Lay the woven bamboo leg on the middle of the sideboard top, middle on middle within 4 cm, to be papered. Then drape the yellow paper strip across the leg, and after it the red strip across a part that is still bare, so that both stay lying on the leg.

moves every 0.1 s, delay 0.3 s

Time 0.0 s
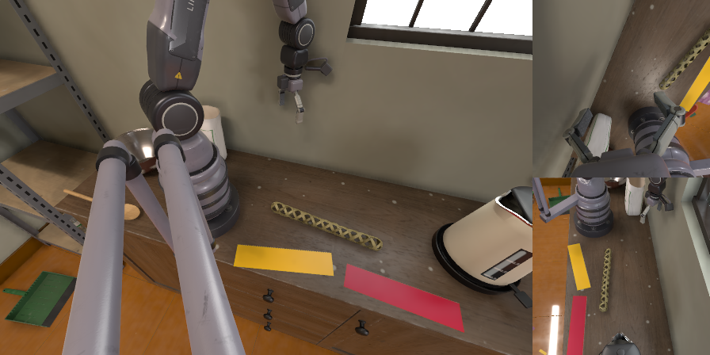C547 R512583389500600499540500408092

hold
R502503495500502500500
R505507487500505500495
R510512477500510500500
R514517467500514500495
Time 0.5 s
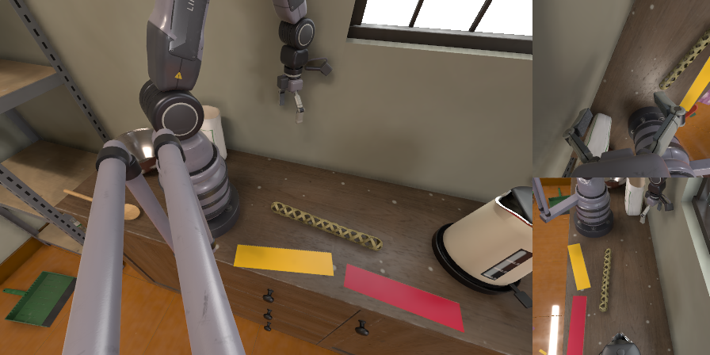C547 R512583389500600499540500408092

R516520461500516500500
R516521460500516500496
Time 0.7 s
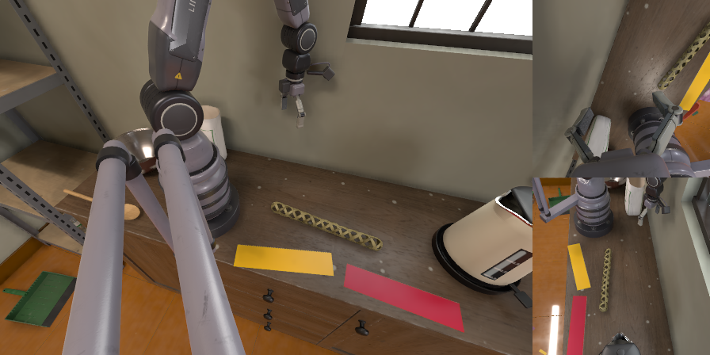C547 R514585385500600500535500406087

R516521460500517500500
R517521459500517499496
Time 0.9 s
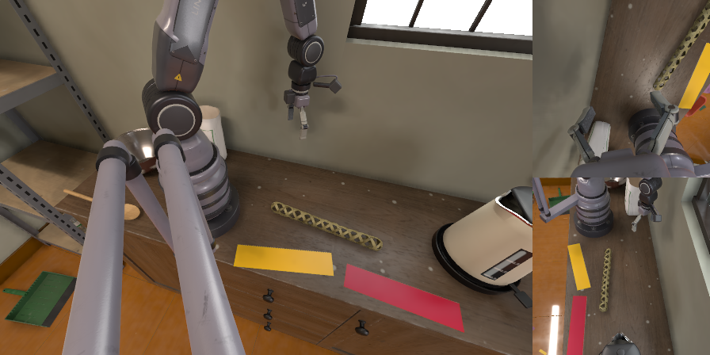C547 R517589377500600500524500403084

R517521459499517499500
R517522459499517500496
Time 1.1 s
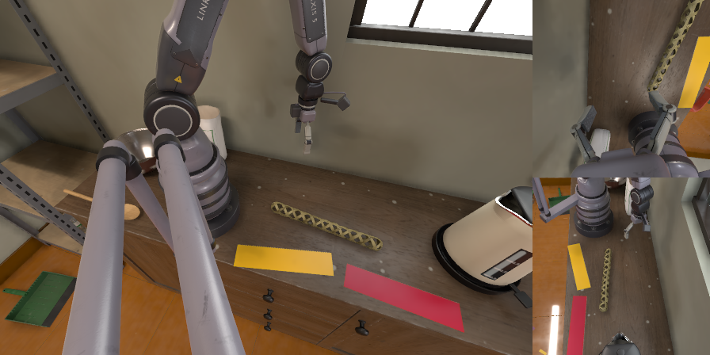C547 R520594368499600500512500401081

R517522460500517500500
R516521460500516500496
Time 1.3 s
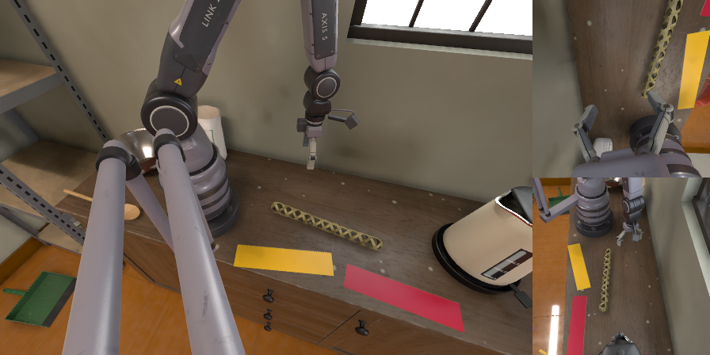C547 R524598359500600500499500400078

R516521460500516499500
R516523461500516499500
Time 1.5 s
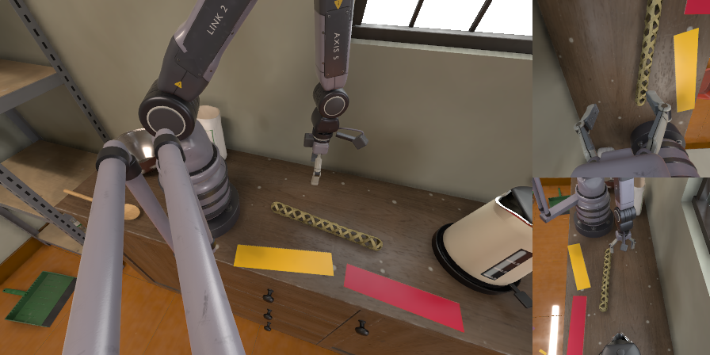C547 R528603350500600500485500401074

R512525470499513500500
R506525484499507500500
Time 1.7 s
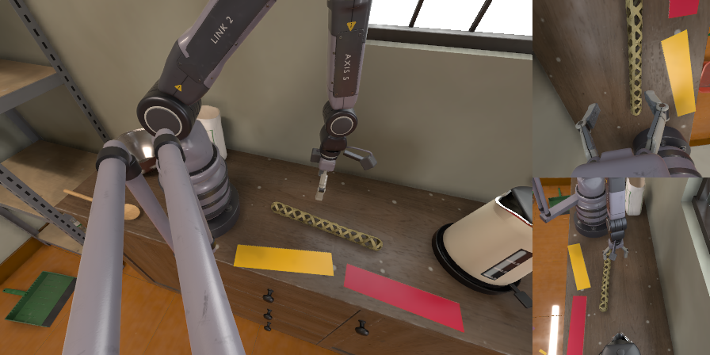C547 R531608342500600500473500404071

R503520494500503500500
R501511498
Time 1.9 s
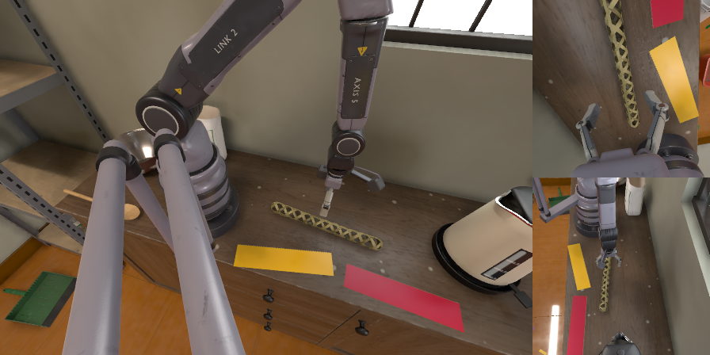C547 R535613334500600501462501407071

R500504499
R500501500
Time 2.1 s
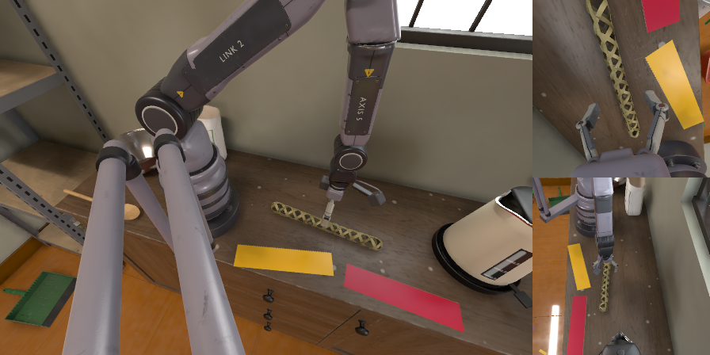C547 R535619331500600500458500409071

hold
hold
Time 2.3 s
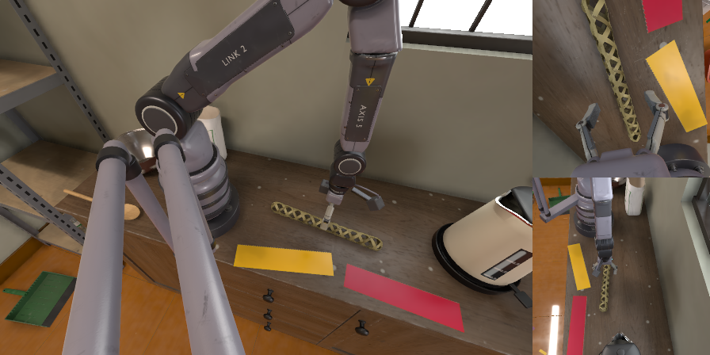C547 R536620331500600500458500409071

R500501501500500500497
R500508501
R500517501500500500494
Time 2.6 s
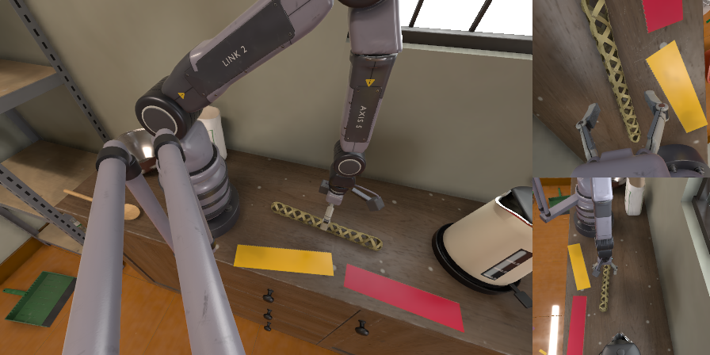C547 R536621331500600500458500409071

R500523501
R500526501500500500497
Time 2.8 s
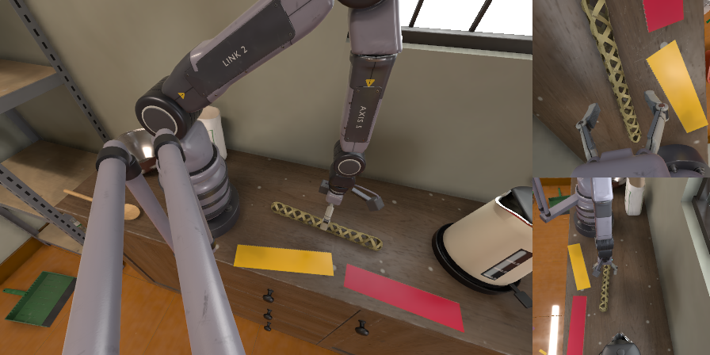C547 R536621331500600500458500409069

R501524501
R501519501
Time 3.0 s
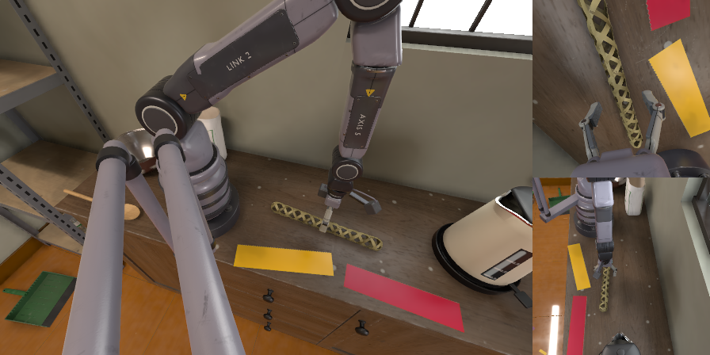C547 R536626331500600500458500409065

R500511500500501500500
hold
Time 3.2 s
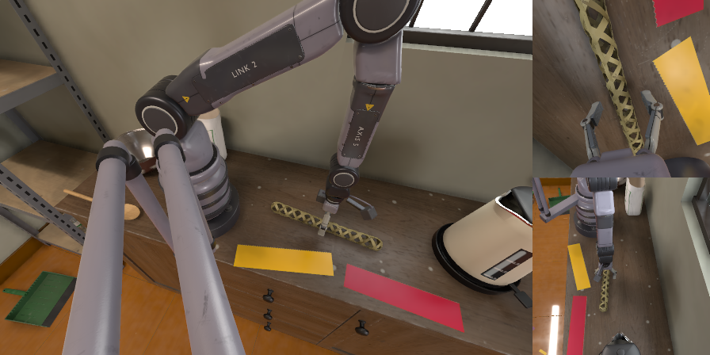C547 R536631331500600500458500409062

R500500500
R500500500500500500467
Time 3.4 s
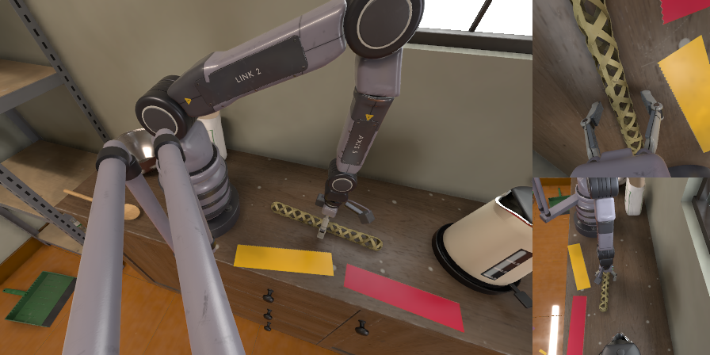C547 R536635332500600500458500409062

hold
hold
hold
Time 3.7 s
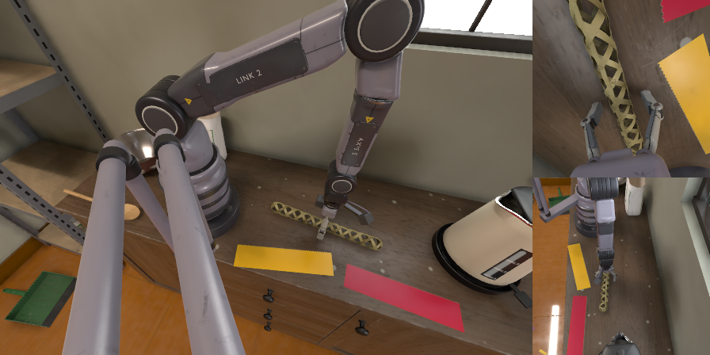C547 R536635332500600500457500410062

hold
hold
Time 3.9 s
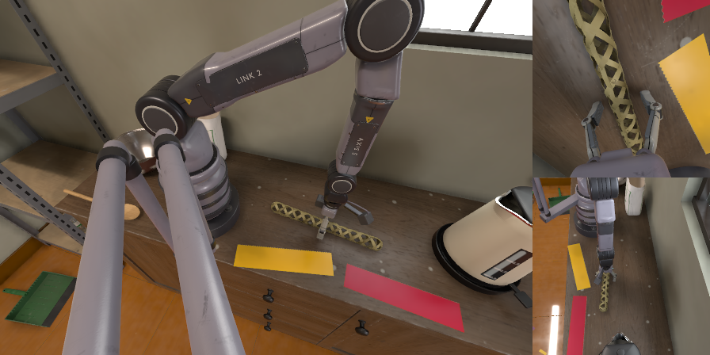C547 R536635332500600500457500410058

hold
hold
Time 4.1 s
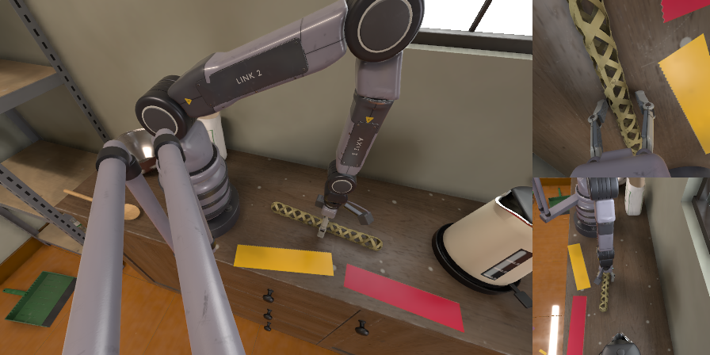C547 R536635332500600500457500410042

R500500500500500500491
hold
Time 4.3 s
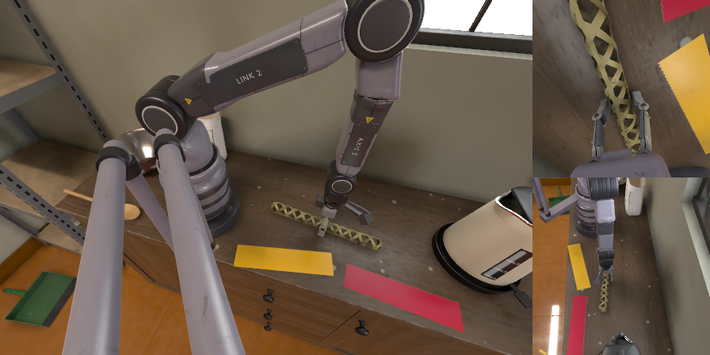C547 R536635332500600500457500410036

hold
hold
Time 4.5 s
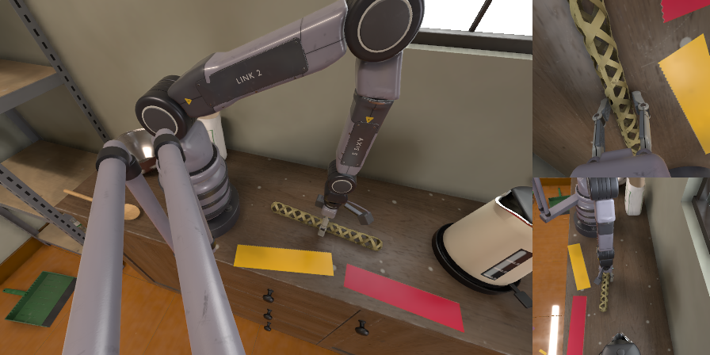C547 R536635332500600500457500410035

hold
R499489501
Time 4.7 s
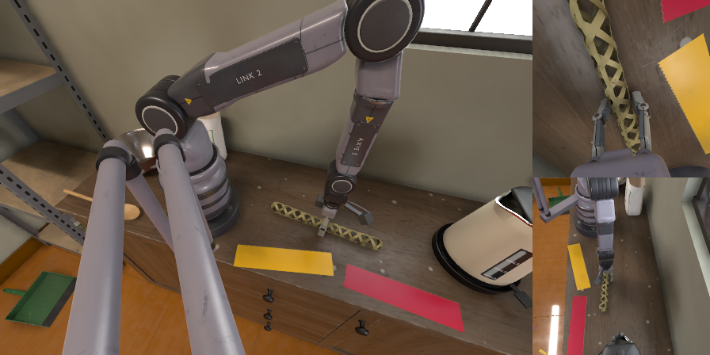C547 R536635332500600500457500410035

R497478503
R489474509500505500500
R481475515500510500500
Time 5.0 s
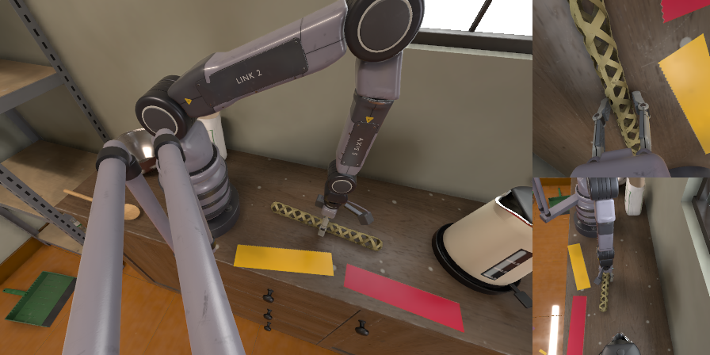C547 R536635332500600500457500410035

R476484520500514500500
R474497522500517500500
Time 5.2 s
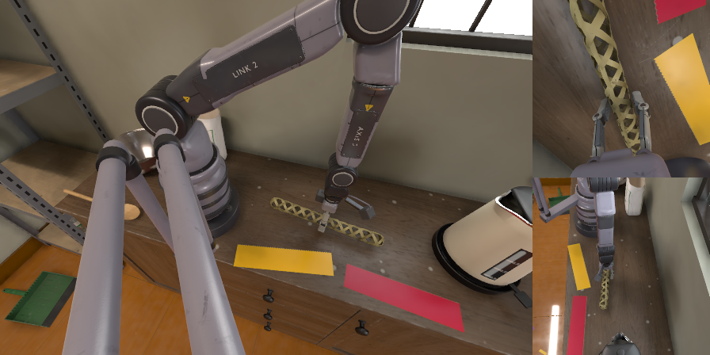C547 R535629333500600500456500410035

R473507522501517500500
R474513521501514500500
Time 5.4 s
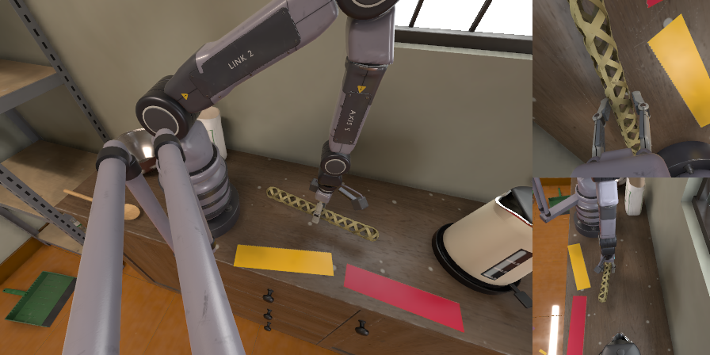C547 R530624336500600500448500414035

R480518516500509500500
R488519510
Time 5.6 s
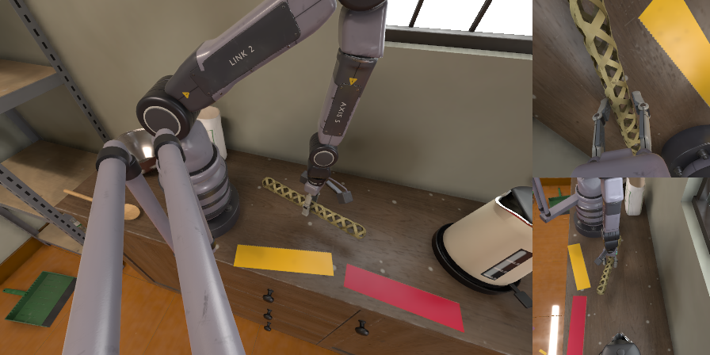C547 R524624341500600500437500422035

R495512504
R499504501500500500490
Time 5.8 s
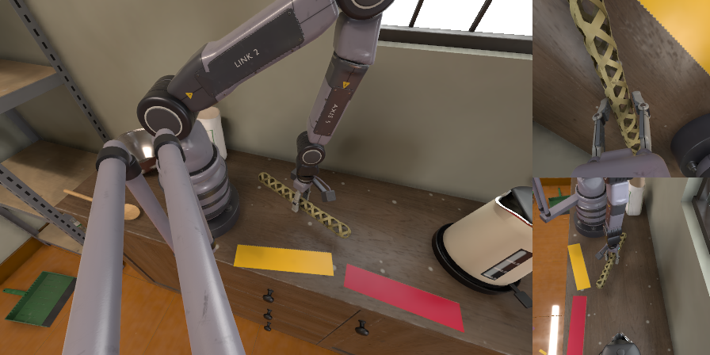C547 R519628346500600500430500428035

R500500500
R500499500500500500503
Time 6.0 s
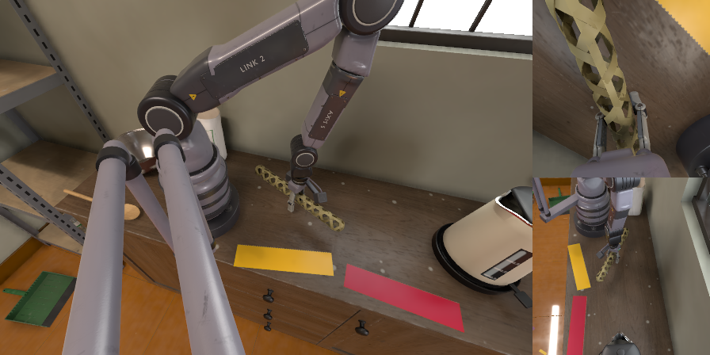C547 R517631347500600500429500429027

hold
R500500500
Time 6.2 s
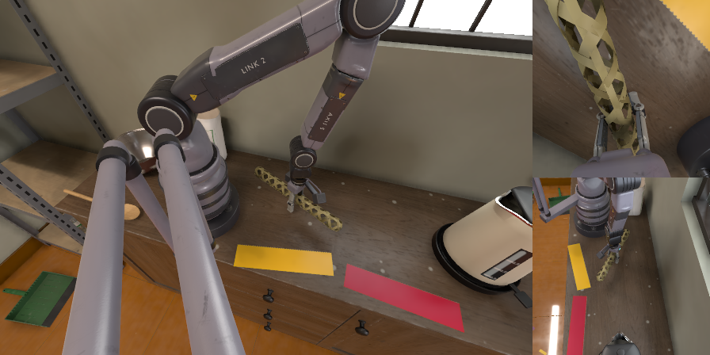C547 R517632347500600500429500430025

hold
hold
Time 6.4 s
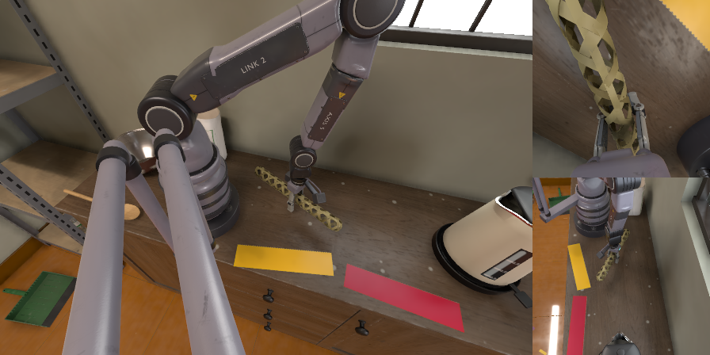C547 R516632347500600500429500430027

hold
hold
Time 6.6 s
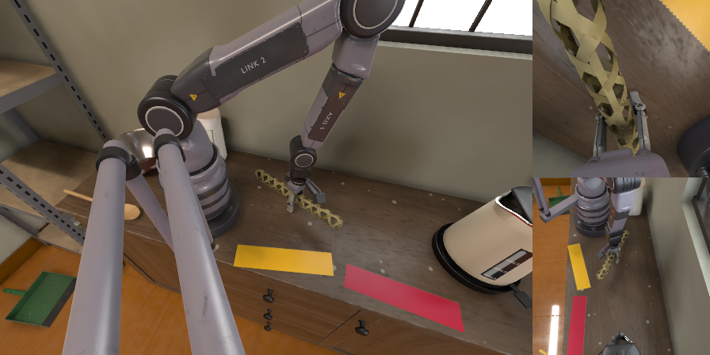C547 R516632347500600500429500430029

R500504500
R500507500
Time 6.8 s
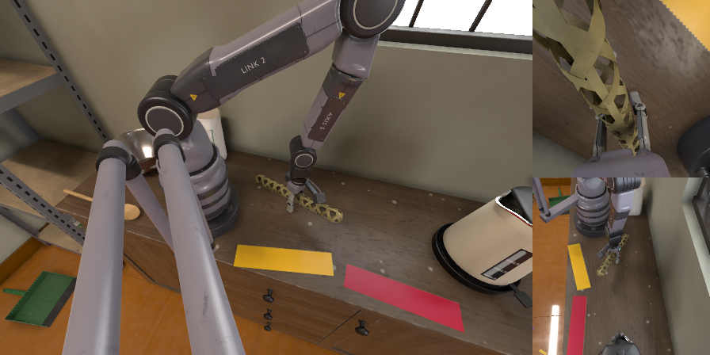C547 R516632347500600500429500430029

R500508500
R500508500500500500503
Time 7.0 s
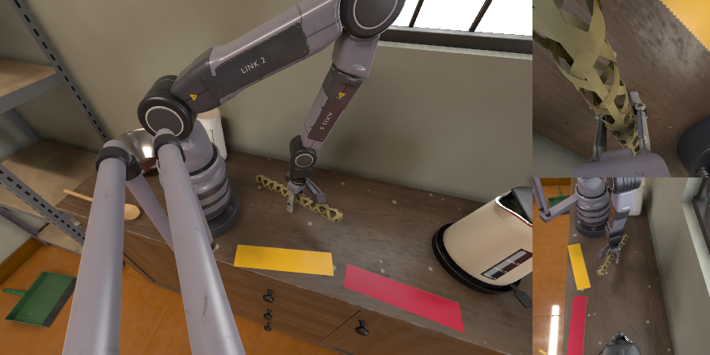C547 R516632347500600500429500430029

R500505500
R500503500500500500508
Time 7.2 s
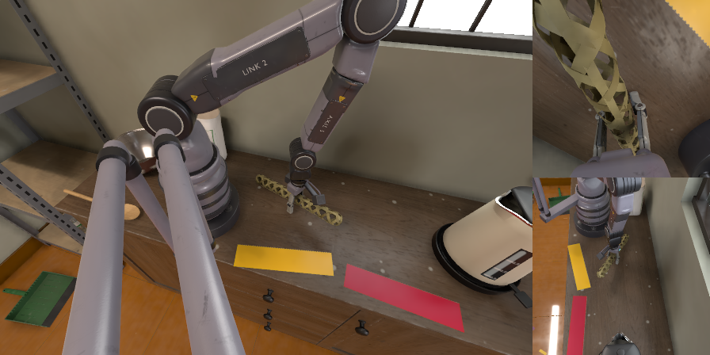C547 R517634347500600500429500430029

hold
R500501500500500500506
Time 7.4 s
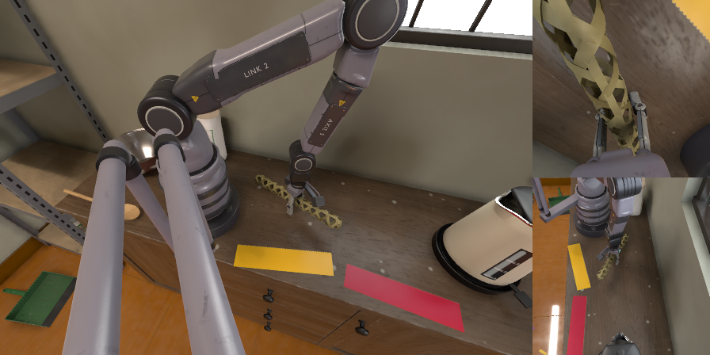C547 R517635347500600500429500430030

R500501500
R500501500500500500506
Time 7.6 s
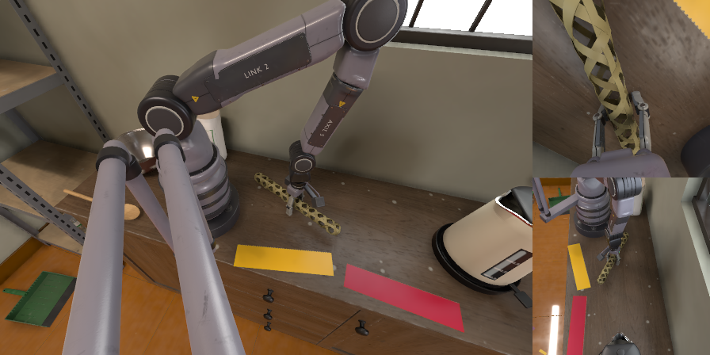C547 R517635348500600500429500430036

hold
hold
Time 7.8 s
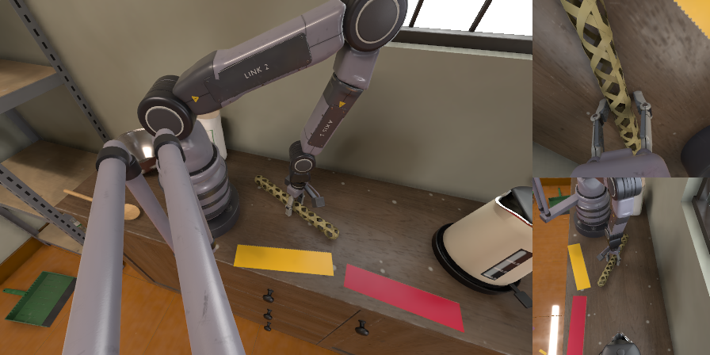C547 R517636348500600500429500430041

hold
R500500500500500500516
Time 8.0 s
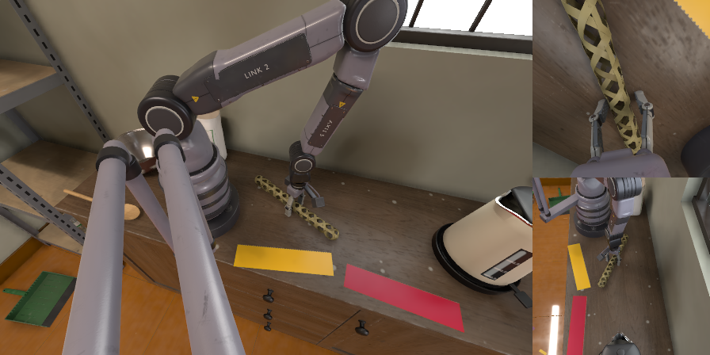C547 R517636348500600500429500430046

hold
hold
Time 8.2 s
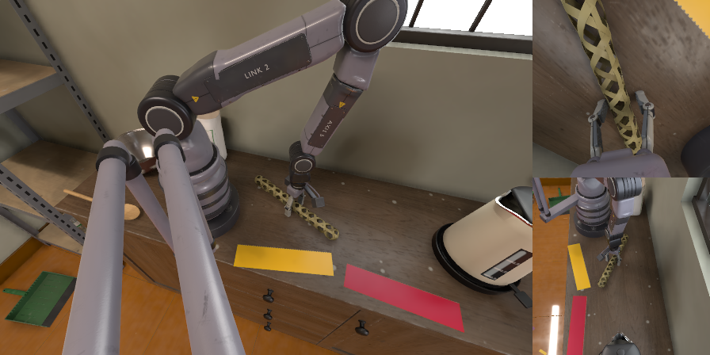C547 R517636348500600500429500430046

hold
hold
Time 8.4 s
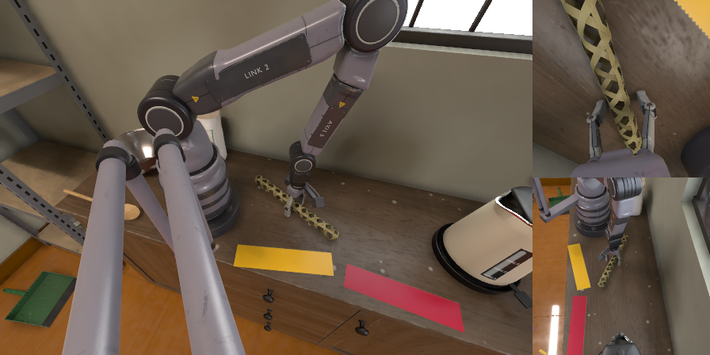C547 R517636348500600500429500430052

hold
R500489500
